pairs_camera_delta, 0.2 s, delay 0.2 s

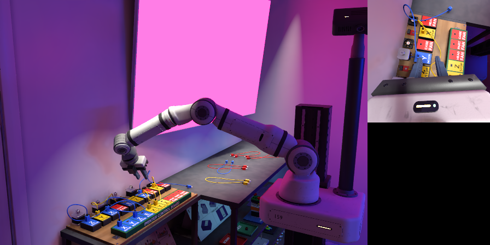R -192 247 1538, 29 70 65, 94 -6 -34, 31. Base. Camera 654, 0 -98 -18

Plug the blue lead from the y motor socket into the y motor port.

position x=+63 y=-45 z=+3 rotation rx=-11.7 ry=-10.6 rz=-7.2 | base forward=+0 left=+0 turn_left=+0.0
